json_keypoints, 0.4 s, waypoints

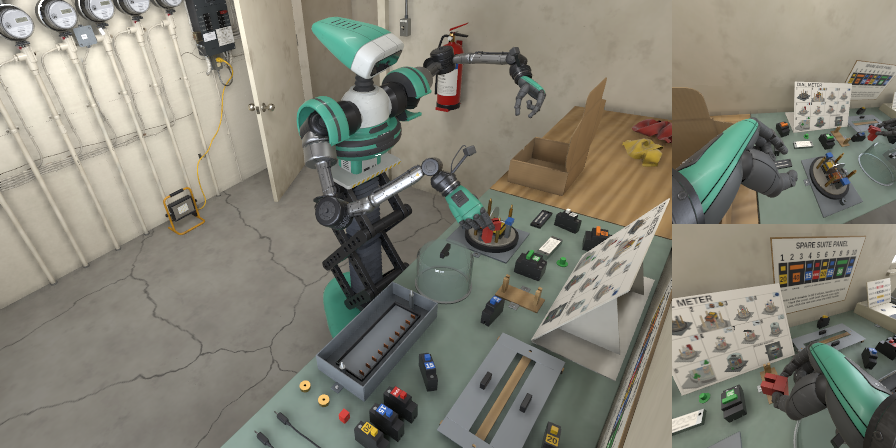R 604 -96 212, 33 51 -79, 85 -53 1, 9, tips 15 29 124, 15 63 125, 7 45 63, -10 43 56, -22 42 51. L 417 370 344, 12 -70 -70, -98 -18 1, 15, tips 15 -26 125, 15 -68 126, 6 -43 74, -10 -40 66, -21 -39 59. Base. Camera 1108 -993 912, -66 49 -57, 64 76 -9
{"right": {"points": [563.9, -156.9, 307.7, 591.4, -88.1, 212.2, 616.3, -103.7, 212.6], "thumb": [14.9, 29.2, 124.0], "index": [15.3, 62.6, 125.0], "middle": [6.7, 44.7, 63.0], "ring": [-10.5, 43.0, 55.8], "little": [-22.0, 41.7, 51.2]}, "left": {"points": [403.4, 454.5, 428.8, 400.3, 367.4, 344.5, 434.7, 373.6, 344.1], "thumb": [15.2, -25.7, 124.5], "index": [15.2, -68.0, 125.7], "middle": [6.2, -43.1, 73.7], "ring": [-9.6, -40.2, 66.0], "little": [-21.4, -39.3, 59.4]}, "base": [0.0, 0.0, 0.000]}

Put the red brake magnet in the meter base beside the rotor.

{"right": {"points": [541.3, -75.9, 285.0, 538.1, -2.4, 189.7, 558.0, -4.0, 189.9], "thumb": [17.0, 46.3, 118.6], "index": [17.8, 45.9, 119.3], "middle": [6.6, 44.7, 62.9], "ring": [-10.7, 43.3, 55.5], "little": [-21.3, 40.8, 51.9]}, "left": {"points": [403.2, 454.7, 428.9, 400.0, 367.6, 344.6, 434.6, 373.8, 344.2], "thumb": [15.2, -25.3, 124.5], "index": [15.6, -68.0, 125.6], "middle": [6.6, -43.5, 73.1], "ring": [-9.6, -40.5, 65.6], "little": [-21.2, -39.4, 59.4]}, "base": [0.0, 0.1, 0.000]}
